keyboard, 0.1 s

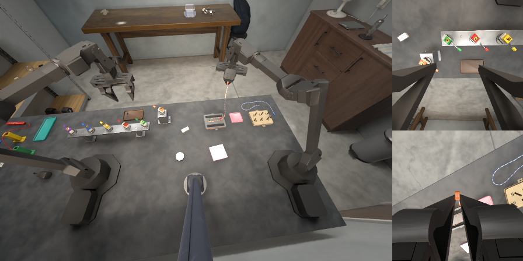R 176 489 602, 0 100 5, 96 1 -29, 6. L -313 419 415, 3 100 -1, -100 3 -4, 66. Camera 653, 0 86 51, 100 0 0

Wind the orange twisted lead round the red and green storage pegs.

R> a21 f3 w2 i2 q7 j1 x5
